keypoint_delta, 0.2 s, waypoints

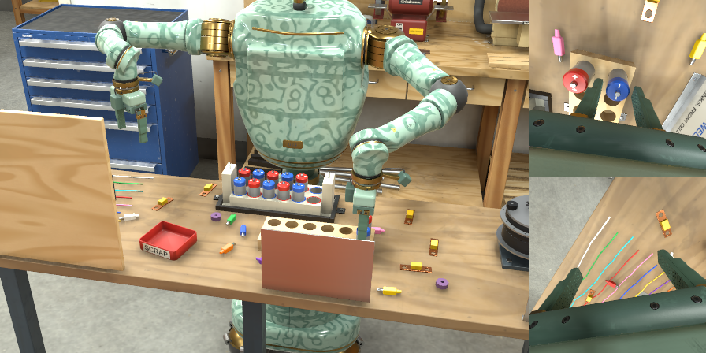R -371 739 1597, 0 100 0, 63 0 -77, 110. L 220 836 1252, 0 100 0, -22 1 -98, 43. Base. Camera 917, -1 49 87, 100 1 0

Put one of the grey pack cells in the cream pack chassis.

R501500500498501499498501499 L502505501507499537489500459 B500500500
